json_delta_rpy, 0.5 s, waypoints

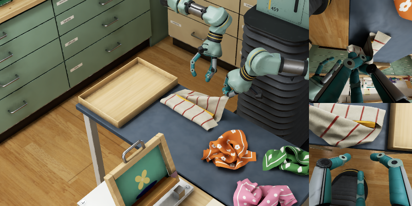R 484 -121 58, 47 4 -88, -36 -90 -23, 54, tips 0 -35 147, 31 18 147, -30 18 147. L 574 45 104, 11 -53 -84, 76 59 -27, 31, tips 0 -20 133, -3 21 135, 29 -1 128. Base. Camera 1747 852 1324, -53 -53 -66, -68 73 -5

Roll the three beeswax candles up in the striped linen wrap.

{"right": {"position": {"x": -0.3, "y": -0.1, "z": -0.3}, "rotation": {"roll": 0.0, "pitch": 0.0, "yaw": 0.1}, "thumb": {"thumb_x": 0.0, "thumb_y": -0.1, "thumb_z": 0.0}, "index": {"index_x": 0.1, "index_y": 0.1, "index_z": -0.1}, "middle": {"middle_x": 0.2, "middle_y": -0.1, "middle_z": 0.0}}, "left": {"position": {"x": 35.5, "y": -3.9, "z": 5.1}, "rotation": {"roll": 3.3, "pitch": 12.0, "yaw": 12.1}, "grip": 0.33, "thumb": {"thumb_x": 0.0, "thumb_y": -5.1, "thumb_z": -5.8}, "index": {"index_x": -27.0, "index_y": -3.3, "index_z": -19.9}, "middle": {"middle_x": 0.9, "middle_y": 18.7, "middle_z": -9.8}}, "base": {"forward": -0.3, "left": 0.0, "turn_left": 0.0}}
